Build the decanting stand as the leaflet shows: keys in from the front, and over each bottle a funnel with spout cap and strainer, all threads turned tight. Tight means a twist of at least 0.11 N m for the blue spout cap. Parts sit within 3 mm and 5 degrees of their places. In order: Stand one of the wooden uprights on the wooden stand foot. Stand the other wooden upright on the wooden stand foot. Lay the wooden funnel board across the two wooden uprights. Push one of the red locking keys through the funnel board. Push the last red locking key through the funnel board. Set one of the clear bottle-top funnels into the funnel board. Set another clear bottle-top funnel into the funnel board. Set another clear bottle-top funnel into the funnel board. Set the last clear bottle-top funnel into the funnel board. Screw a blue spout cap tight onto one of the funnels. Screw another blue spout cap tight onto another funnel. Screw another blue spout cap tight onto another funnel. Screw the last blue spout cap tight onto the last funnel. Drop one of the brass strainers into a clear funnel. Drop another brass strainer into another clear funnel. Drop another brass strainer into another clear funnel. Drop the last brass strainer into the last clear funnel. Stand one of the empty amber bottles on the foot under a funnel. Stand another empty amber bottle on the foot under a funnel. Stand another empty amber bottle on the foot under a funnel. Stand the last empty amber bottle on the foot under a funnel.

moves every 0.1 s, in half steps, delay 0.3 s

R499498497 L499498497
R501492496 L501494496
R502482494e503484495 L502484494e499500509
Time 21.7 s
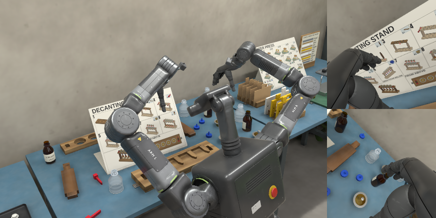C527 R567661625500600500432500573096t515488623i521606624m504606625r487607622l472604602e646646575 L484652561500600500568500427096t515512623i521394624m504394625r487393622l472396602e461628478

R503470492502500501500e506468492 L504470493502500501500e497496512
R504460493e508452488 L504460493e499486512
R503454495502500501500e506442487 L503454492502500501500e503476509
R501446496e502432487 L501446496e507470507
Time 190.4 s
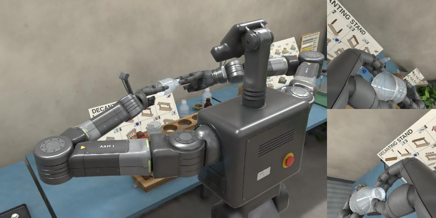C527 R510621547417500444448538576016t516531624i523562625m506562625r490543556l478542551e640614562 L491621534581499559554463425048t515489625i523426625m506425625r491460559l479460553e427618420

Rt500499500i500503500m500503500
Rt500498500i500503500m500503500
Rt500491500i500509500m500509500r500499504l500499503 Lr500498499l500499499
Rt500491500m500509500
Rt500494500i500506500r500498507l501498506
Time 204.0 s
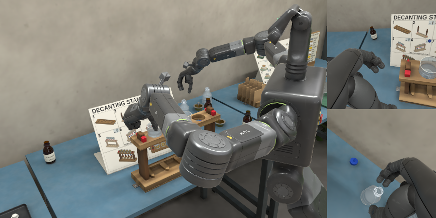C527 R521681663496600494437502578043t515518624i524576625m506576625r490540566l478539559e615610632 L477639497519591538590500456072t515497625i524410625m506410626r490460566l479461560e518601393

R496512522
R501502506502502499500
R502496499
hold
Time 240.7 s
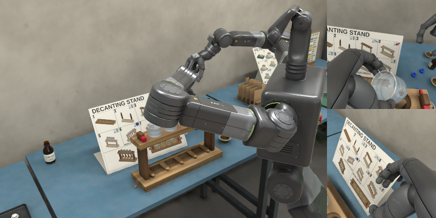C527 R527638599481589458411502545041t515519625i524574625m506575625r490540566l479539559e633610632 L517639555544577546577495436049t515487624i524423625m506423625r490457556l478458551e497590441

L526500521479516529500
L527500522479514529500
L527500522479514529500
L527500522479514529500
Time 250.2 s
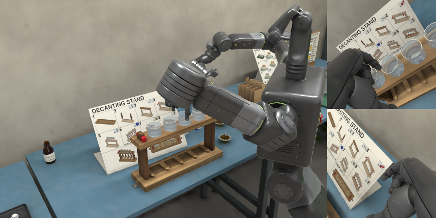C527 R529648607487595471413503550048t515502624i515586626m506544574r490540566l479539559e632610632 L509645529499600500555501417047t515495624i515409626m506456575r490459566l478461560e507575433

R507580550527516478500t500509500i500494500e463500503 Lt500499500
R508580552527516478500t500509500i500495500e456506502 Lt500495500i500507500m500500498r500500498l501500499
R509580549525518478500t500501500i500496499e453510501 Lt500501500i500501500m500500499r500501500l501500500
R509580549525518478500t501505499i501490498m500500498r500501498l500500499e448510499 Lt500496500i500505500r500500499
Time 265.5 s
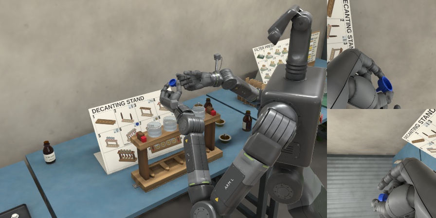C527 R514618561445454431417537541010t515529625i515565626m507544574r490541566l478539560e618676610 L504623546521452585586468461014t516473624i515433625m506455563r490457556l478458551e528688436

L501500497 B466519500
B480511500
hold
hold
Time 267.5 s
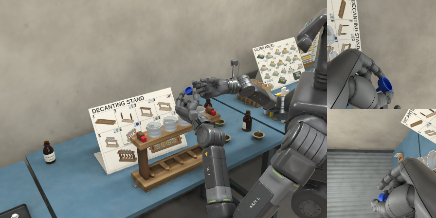C527 R528618540445454430417537541010t515529625i515565626m507544574r490541566l478539560e632676591 L518623525521452585586468461014t516473624i515433625m506455563r490457556l478458551e539686414

R492510515538494486500t500487500 L504570503483480502500
R490510512537492484500i500507499 L501576502481478503500
R490512512537492484500 L501580502481476503500e570532510
R492512511537494484500 L501578502481476503500
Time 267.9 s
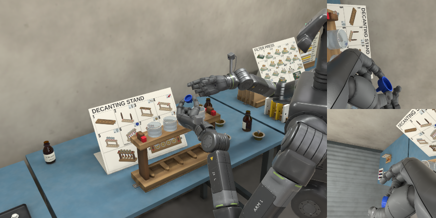C527 R526621542445476420418535546036t515512625i515582626m506544574r490541566l478539560e634660602 L518632526513459590590466472014t516473624i515433625m506455563r490457556l478458551e547690415

R491512509538494486500 L501576502481478503500
R491512509538494486500 L502578504481478503500
R490510507537494484500 L502578504481476503500e575520520
R488510508537494484500 L502578504481476503500e565516519
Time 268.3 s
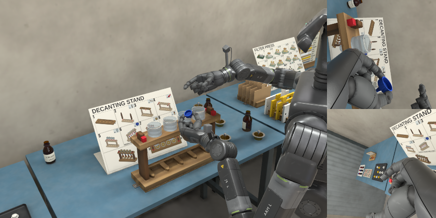C527 R525625545448503415420531551047t515504625i515589625m506544574r490541566l478539560e633646608 L518649527498471596593466491014t516473624i515433625m506455563r490457556l478458551e561697417

R488512508537492484500 L502578504481476503500e564512520
R487514506535494485500 L500578504481478503500e567510527
R487512506537494484500 L503576510483478502500e572506536
R487512506537494484500 L504574516483478502500e567502545
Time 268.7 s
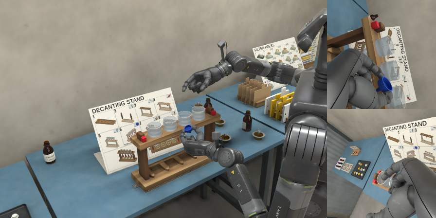C527 R523629547453531417420526555047t515504625i515589625m506544574r490541566l478539560e628639610 L518666528483484597594468511014t516473624i515433625m506455563r490457556l478458551e575701420

R488510508538494486500 L506560539487482502500e544500556
R489512505536494487500 L510542560491490500500e503500559
R487514506535494485500 L508520574496496500500e465500556
R487514505537494484500 L503508577e442496554
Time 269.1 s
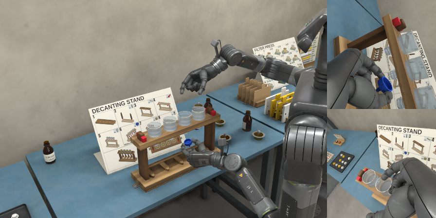C527 R521633549462556426420520557047t515504625i515589625m506544574r490541566l478539560e620634609 L518682530468496595591472530014t516473624i515433625m506455563r490457556l478458551e589703427

R487514505537494484500 L495500570e433492549
R488514504538494486500 L489496562e429488545
R488514504538494486500 L487496545t500481495e437486534
R488514504537494484500 L489496532e447486524
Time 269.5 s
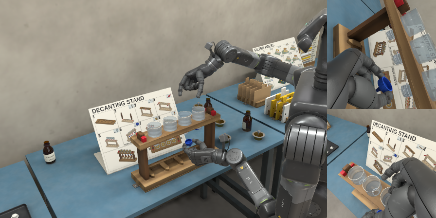C527 R520636552472576442419514557047t515504625i515589625m506544574r490541566l478539560e611629608 L519689544463500593590474535014t516473624i515433625m506455563r490457556l478458551e585702439

R490514503535494485500 L495496516e469492513
R490514503538492486500
R490514503538492486500
R490518503535494485500
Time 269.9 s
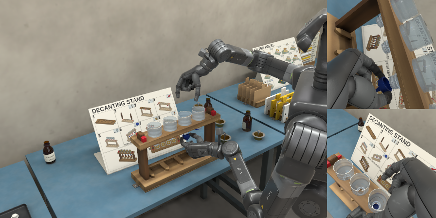C527 R517640554483591463418508556047t515504625i515589625m506544574r490541566l478539560e603623605 L517688555463500593590474535014t515473624i515433625m506455563r490457556l478458551e573700446

R492534502531496487500
R492548502528496488500
R496554500517496494500 Lt503481494
R498548496
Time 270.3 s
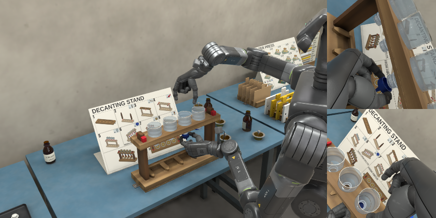C527 R516644556495599487415503553047t515504625i515589625m506544574r490541566l478539560e595619601 L516688556463500593590474535014t514473624i515433625m506455563r490457556l478458551e571700447

R501528497 L501498497
R503510496
hold
hold
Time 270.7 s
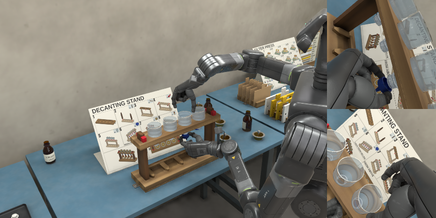C527 R515655557500600500414500552047t515504625i515589625m506544574r490541566l478539560e592621599 L516688556464500593590474535014t515473624i515433625m506455563r490457556l478458551e571700447

hold
hold
R501496497
L500498496
R501496497502500499500
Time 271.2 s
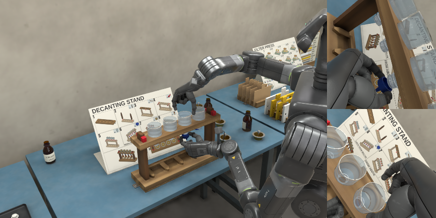C527 R515656557500600499414500552047t515504625i515589625m506544574r490541566l478539560e592622599 L516688556464500593590474535014t515473624i515433625m506455563r490457556l478458551e571700447

hold
R500498496
hold
R501510497
R501530497
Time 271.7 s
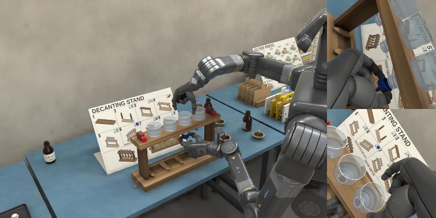C527 R515656557500600500414500552047t515504625i515589625m506544574r490541566l478539560e592622599 L516688556464500593590474535014t515473624i515433625m506455563r490457556l478458551e571700446

R502534495
R500520496
hold
R501498497
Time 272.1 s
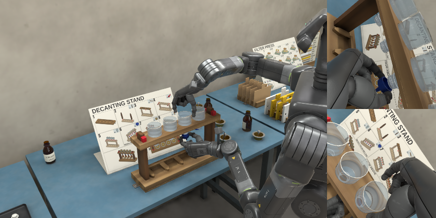C527 R515660557501600500414500552047t515504625i515589625m506544574r490541566l478539560e592623599 L516688556464500593590474535014t515473624i515433625m506455563r490457556l478458551e571700446

hold
Rt500504500i500494500
Rt500510500
Rt500511500i500494500
Rt500503499i500494500
Rt501497499i500495500
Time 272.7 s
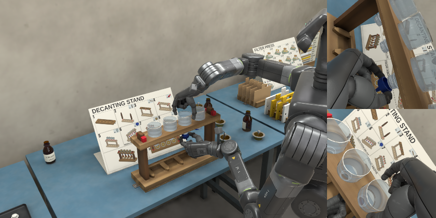C527 R515662557500600500414500552046t515505625i515588625m506544574r490541566l478539560e592624599 L516688556464500593590474535014t515473624i515433625m506455563r490457556l478458551e571700446

Rt501514498i501483498m500500498r500500498l501500499
Rt503534493i504467492m500500497r500500497l501500497 Lt503482494
Rt504547485i506457484m500500497
Rt504541488i505461487m500500497r500500497l501500497
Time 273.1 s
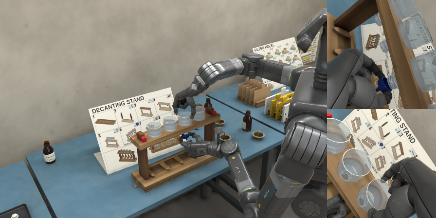C527 R515662557500600500414500552036t515511624i515581625m506544574r490541566l478539560e592624599 L516688556464500593590474535014t515473624i515433625m506455563r490457556l478458551e571700446

Rt503537490i504464489m500500497r500500497l501501497
Rt502528494i505472493m500500497
Rt501519497i504481497m500500497r500500497l500500498
Rt500514498i502486498m500500497l500500498
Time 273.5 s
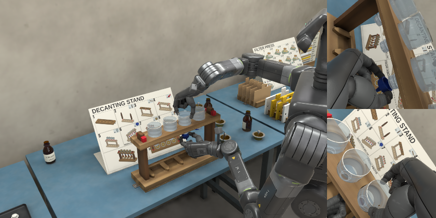C527 R515662557500600500414500552029t515516624i513577625m507544571r490540563l479539557e592624599 L516688556464500593590474535014t516473624i515433625m506455563r490457556l478458551e571700446

Rt500509499i501491499m500500497r500501497l500500498 L501494497498500501500
Rt500507499i500493499m500500497r500501497l500501498 L504490498496500502500e487498502
Rt500506500i500495500r500501498l500501499 L506488499496500502500e483496502
Rt500506500m500501500r500501500l500501500 L504488498
